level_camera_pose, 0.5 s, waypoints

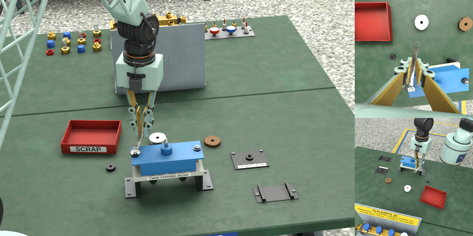R -135 983 1383, -3 100 1, 98 3 -20, 12. Base. Camera 1137, -2 57 82, 100 3 0
R466746596497600501598503480012 B500500500

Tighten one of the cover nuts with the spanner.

R472746594500600500594500466000
